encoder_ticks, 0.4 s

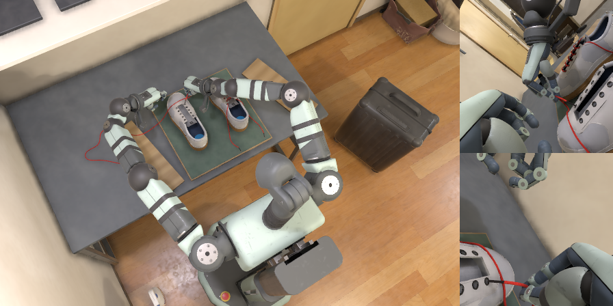R joints 113 15 44 78 17 5 -41, 667 -44 870, 18 14 -97, 89 40 22, 0, tips 12 35 105, 15 42 105, 5 37 56, -8 35 50. L joints 99 13 26 32 -48 -53 -41, 659 81 913, 5 -30 -95, -26 91 -31, 10, tips 14 -23 90, 14 -55 91, 5 -36 62, -8 -34 55. Torso joints 639. Base. Camera -30 280 2260, 27 -23 -94, -51 -86 6
3339,2216,2549,2941,2238,2101,1585,0,12,35,105,15,42,105,5,37,56,-8,35,50,3179,2199,2348,2414,1505,1448,1580,10,14,-23,90,14,-55,91,5,-36,62,-8,-34,55,639,0,0,2048

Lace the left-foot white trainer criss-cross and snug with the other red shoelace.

3335,2213,2549,2948,2237,2114,1589,0,14,43,103,15,36,103,5,37,56,-8,35,50,3179,2199,2348,2414,1506,1447,1580,10,14,-24,90,14,-54,91,5,-36,62,-8,-33,55,639,0,0,2048
